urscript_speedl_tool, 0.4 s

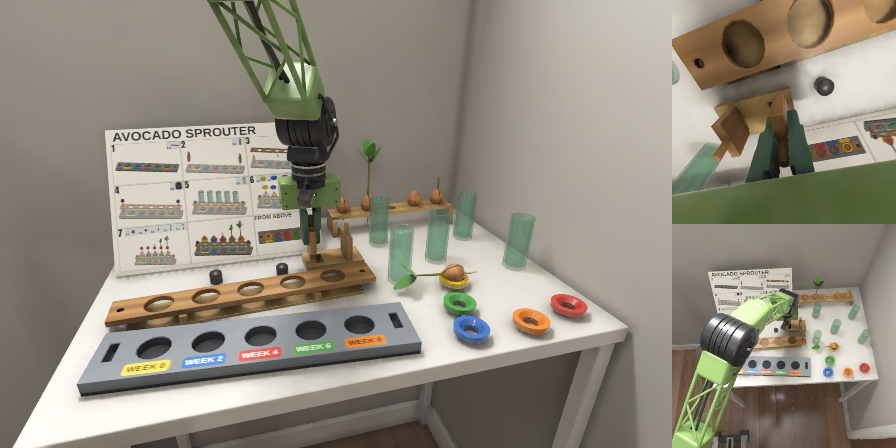R -53 348 696, 0 100 0, -97 0 -24, 11. Base. Camera 402, 0 40 92, 100 1 0

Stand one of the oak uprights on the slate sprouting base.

speedl(in_tool([0.120, 0.199, -0.026, 0.01, 0.01, 0.06]), a=5)
rq_move(255)
set_base([0.000, 0.000, 0.000])
